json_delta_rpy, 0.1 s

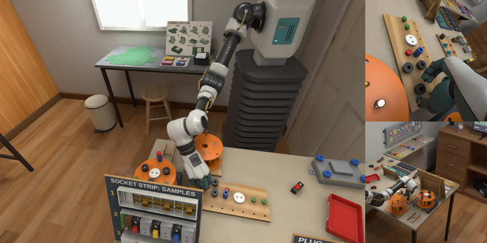R 582 -376 48, -1 1 -100, 81 59 0, 37, tips 15 21 124, 24 73 125, 6 73 125, -10 40 66, -22 39 60. Base. Camera 978 -398 685, -76 -6 -65, -5 100 -4

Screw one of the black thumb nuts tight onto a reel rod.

{"arm": {"position": {"x": -0.8, "y": 0.3, "z": -4.2}, "grip": 0.25, "thumb": {"thumb_x": 0.1, "thumb_y": -4.8, "thumb_z": 0.0}, "index": {"index_x": 0.0, "index_y": 4.7, "index_z": 0.0}, "middle": {"middle_x": 0.0, "middle_y": 5.6, "middle_z": 0.1}}}
